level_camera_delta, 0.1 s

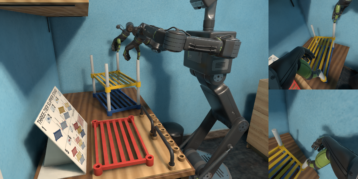R -161 216 1602, -23 95 -20, -67 -1 74, 47, tips 15 16 125, 21 78 125, 4 77 125, -12 77 122, -27 80 109. L -9 221 1248, 12 95 30, 93 0 -36, 46, tips 17 -16 125, 21 -77 126, 4 -78 126, -13 -78 121, -27 -79 109. Base. Camera 591, -1 34 94, 100 2 0

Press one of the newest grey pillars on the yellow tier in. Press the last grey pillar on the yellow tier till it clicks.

R500510502500500500501t500499500i500500500m500500500r500500500l500500500 L502515499500500500501t498500500i500500500m500500500r500500501l500500500 B500500500
